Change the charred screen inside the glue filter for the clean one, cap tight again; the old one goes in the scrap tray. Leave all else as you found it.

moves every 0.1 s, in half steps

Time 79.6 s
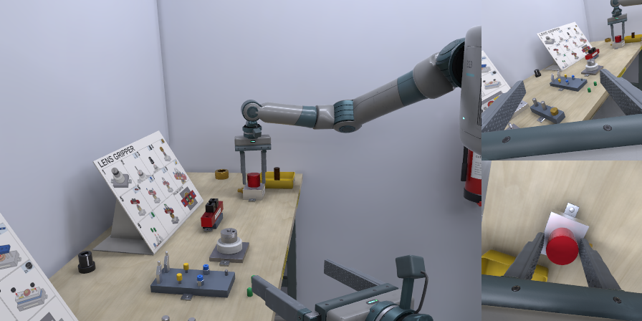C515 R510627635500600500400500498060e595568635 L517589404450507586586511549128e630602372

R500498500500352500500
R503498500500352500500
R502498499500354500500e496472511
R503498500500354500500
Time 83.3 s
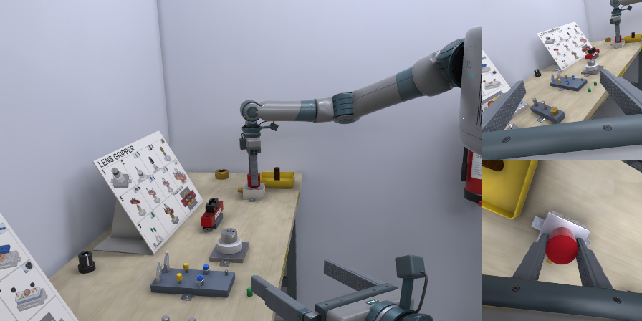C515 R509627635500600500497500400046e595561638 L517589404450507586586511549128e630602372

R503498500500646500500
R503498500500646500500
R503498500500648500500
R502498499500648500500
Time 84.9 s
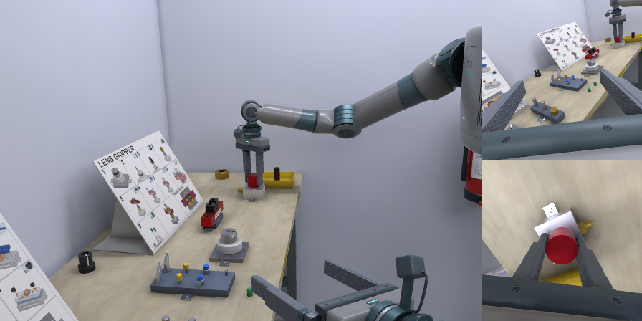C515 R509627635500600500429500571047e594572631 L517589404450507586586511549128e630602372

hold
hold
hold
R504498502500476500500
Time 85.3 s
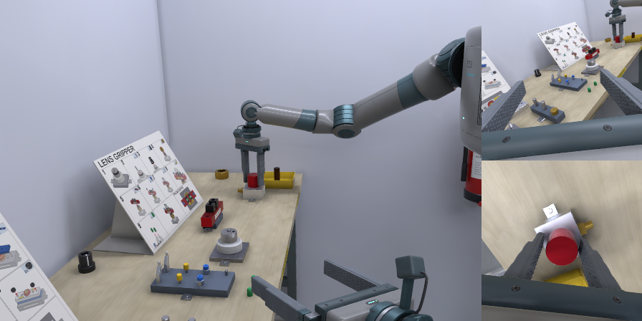C515 R509627635500600500429500570060e594572631 L517589404450507586586511549128e630602372

R503498500500432500500
R503498500500390500500e501476517
R503498500500366500500
R503498500500358500500
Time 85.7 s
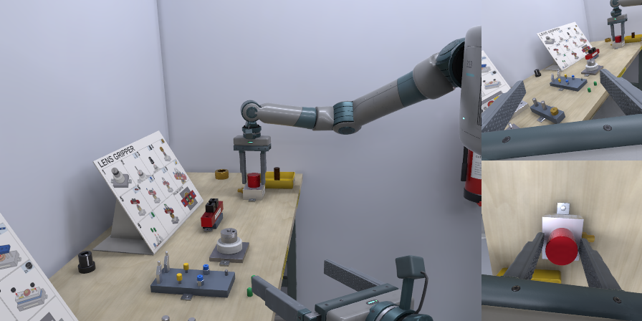C515 R509627635500600500402500519060e594569633 L517590404450507586586511549128e630602372

R503498500500358500500
R502498499498356501500
R503498500500356500500
R501498502500356500500
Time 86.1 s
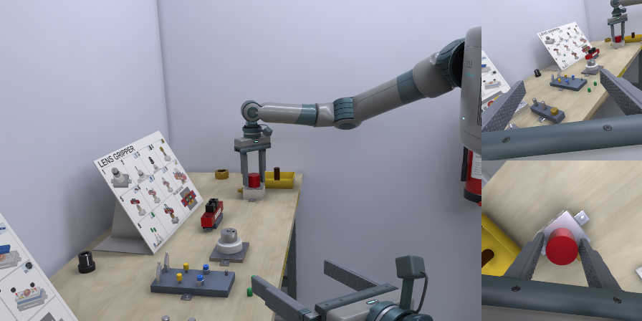C515 R510627635500600500419500441060e595566636 L517589404450507586586511549128e630602372

R500496500500356500500
R501498502500356500500e495474510
R503498500500356500500
R503498500500356500500
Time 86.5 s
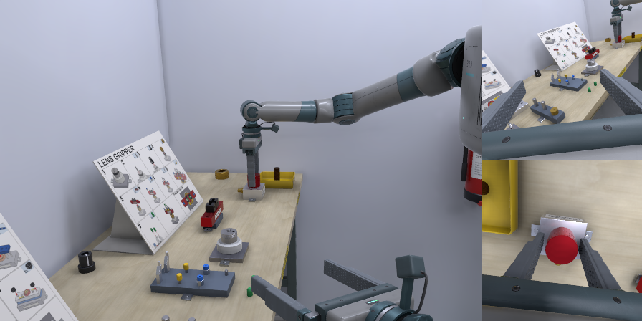C515 R509627635500600500488500401060e595562638 L517589404450507586586511549128e630602372

R503498500500356500500
R503498500500356500500
R503498500500356500500
R503498500500356500500
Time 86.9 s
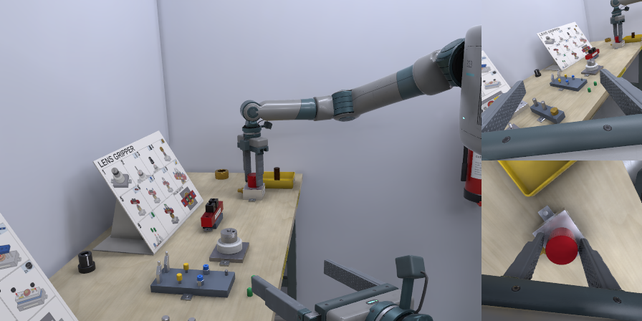C515 R510627635500600500564500423060e595559639 L517589404450507586586511549128e630602372

R502498499500356500500
R500496500501356502500
R502496499500356500500e497478505
R503498500500356500500
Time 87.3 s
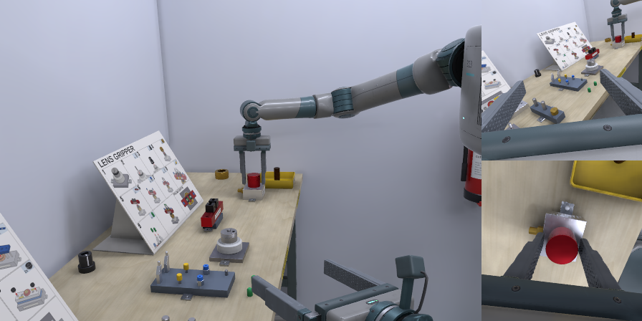C515 R509627635500600500600500495060e595556640 L517589404450507586586511549128e630602372

R503498500500358500500
R503498500500382500500
R503498500500424500500
hold
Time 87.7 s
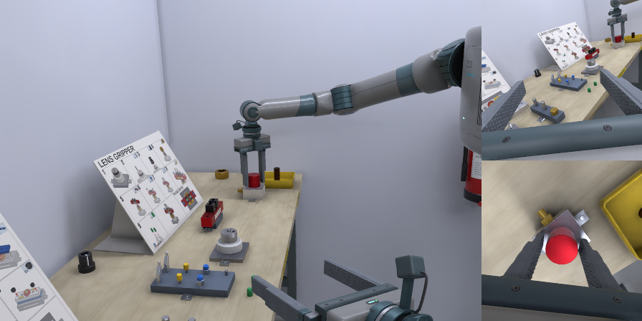C515 R510627635500600500585500553060e594554641 L517589404450507586586511549128e630602372

hold
R500498500498498501460
R502498499498500501460
R503498500498500501460
R503498500500500500490
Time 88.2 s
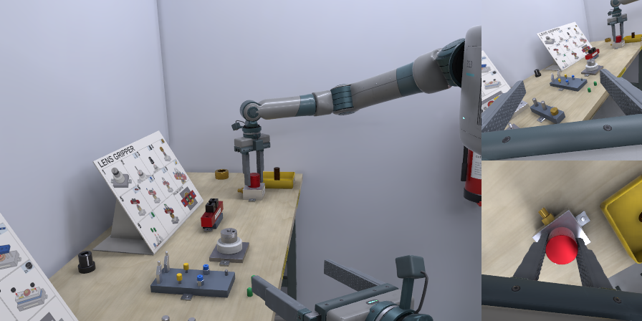C515 R510627635500600500583500555046e595554641 L517589404450507586586511549128e630602372

R503498500500526500490
R502498499498568501490
R502498499500610500500
R502498499500632500500
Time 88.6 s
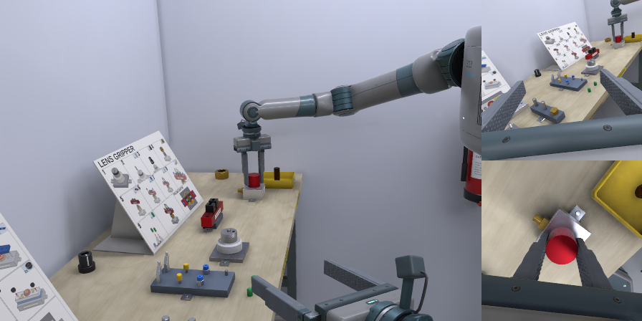C515 R509627635500600500598500519046e595555641 L517589404450507586586511549128e630602372

R503498500500640500500
R503498500500642500500
R503498500500644500500e496510493
R503498500500644500500
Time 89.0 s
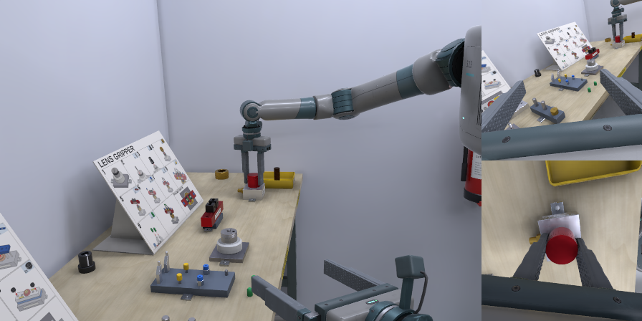C515 R509627635500600500582500443046e595558640 L517589404450507586586511549128e630602372

R503498500500644500500
R503498500500644500500
R503498500500644500500
R503498500500644500500
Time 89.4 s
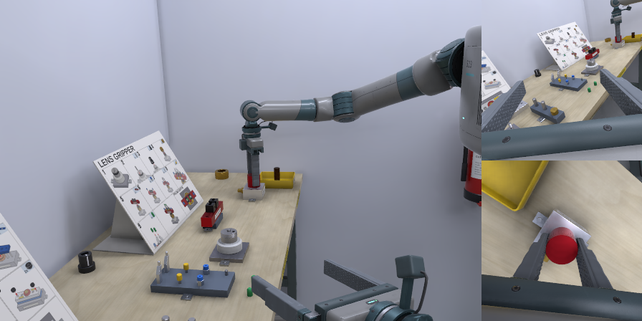C515 R509627635500600500514500401046e595560639 L517589404450507586586511549128e630602372

R503498500500644500500
R503498500500642500500
R503498500500642500500
R503498500500644500500e494516487
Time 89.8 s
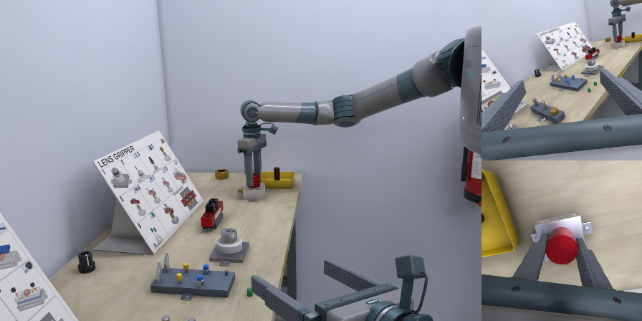C515 R509627635500600500438500422046e595563637 L517589404450507586586511549128e630602372

R503498500500644500500
R502498499500644500500
R502498499500644500500
R502498499500644500500
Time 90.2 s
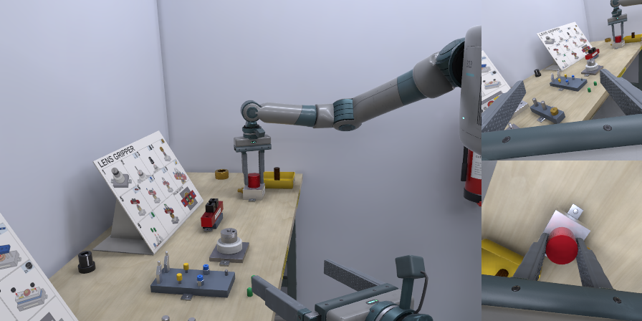C515 R509627635500600500402500482046e595567635 L517589404450507586586511549128e630602372

R502498499500634500500
R502498499500616500500e494516484
R502498499500598500500
R502498499500582500500
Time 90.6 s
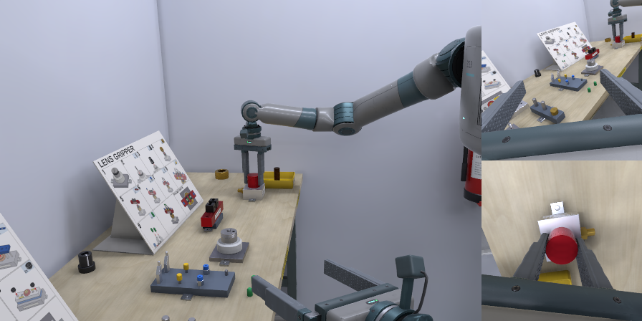C515 R510627635500600500416500554046e594570633 L517589404450507586586511549128e630602372

R502498499500562500500
hold
R503498500500522500500
hold
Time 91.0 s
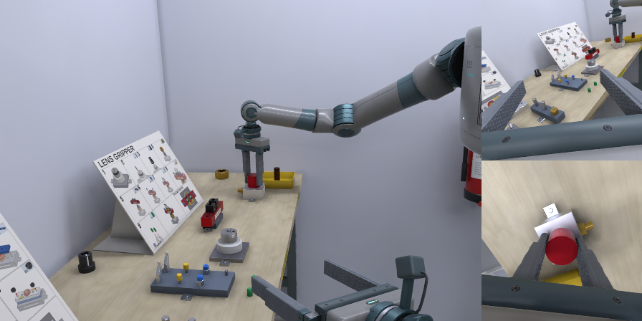C515 R509627635500600500428500569046e594571632 L517589404450507586586511549128e630602372

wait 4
R504498502
hold
hold
R504498502500504500528
hold
hold
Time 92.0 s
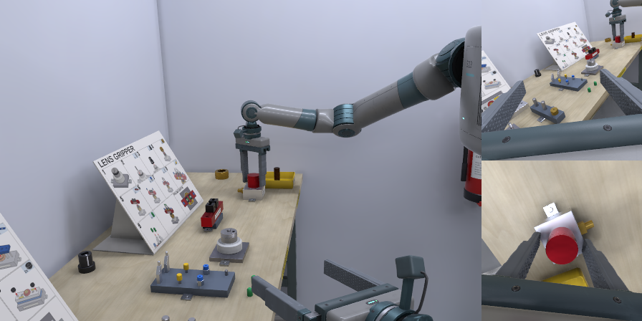C515 R510627635500600500429500570074e594571632 L517589404450507586586511549128e630602372

hold
R502482499
R502452499
R504420499500500503500
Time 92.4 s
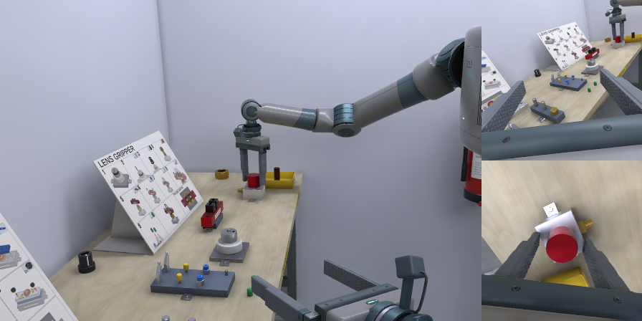C515 R510625635500600500429500571074e594571632 L517590404450507586586511549128e630602372

R509396498501500504500
R514392498502500514500
R516400500505500530500e552490545
R520416499506500544500
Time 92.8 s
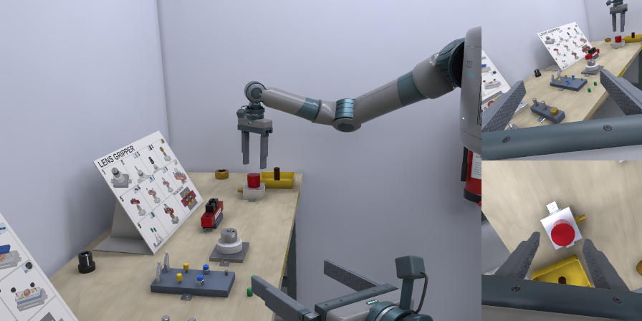C515 R511608635493600502429494571074e597567637 L517590404450507586586511549128e630602372

R523426499509500553500
R524430498508500556500
R523434496508500556500
R517440496508500556500
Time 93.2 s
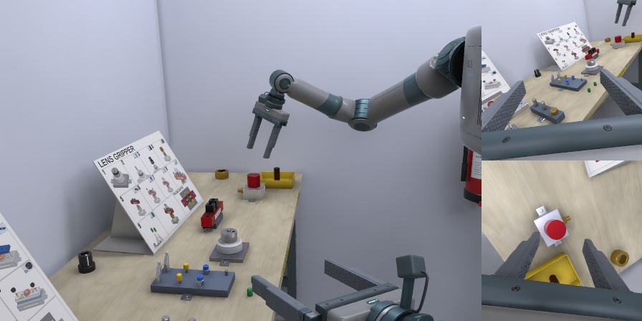C515 R514597635463593507436469570074e615570646 L517589404450507586586511549128e630602372

R515448495508500556500
R509454498510500557500
R505460496510498557500e598548501
R503470497509498548500e575558483
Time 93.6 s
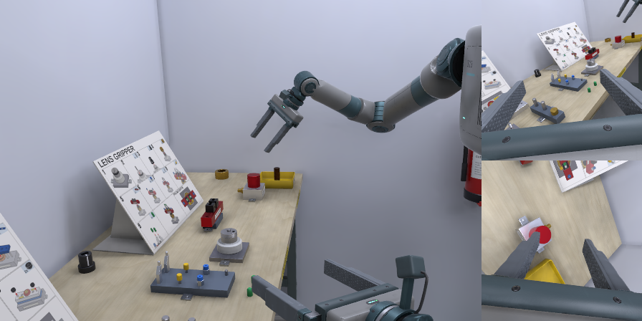C515 R516590634439578511447449568074e633574650 L517589404450507586586511549128e630602372

R502482499505498530500e544548481
hold
R501496502
hold
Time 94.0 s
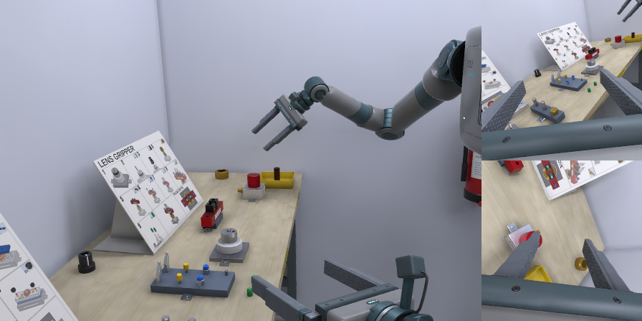C515 R516587634426566513456438566074e639580648 L517589404450507586586511549128e630602372

hold
hold
hold
hold
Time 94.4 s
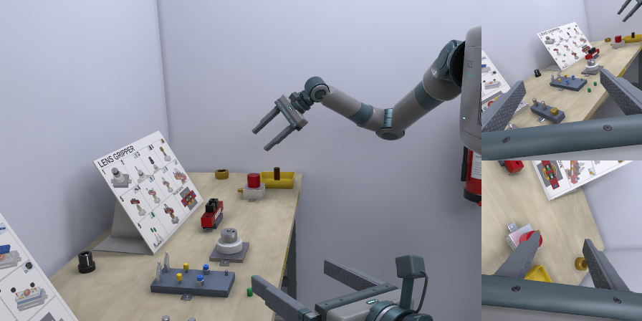C515 R516587634426566513456438566074e639580648 L517589404450507586586511549128e630602372

hold
hold
hold
hold
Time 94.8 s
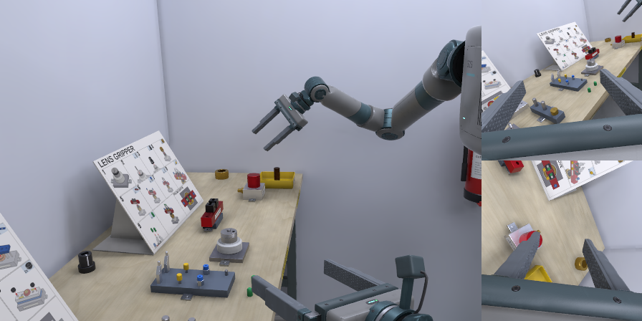C515 R516587634426566513456439566074e639580648 L517589404450507586586511549128e630602372

done
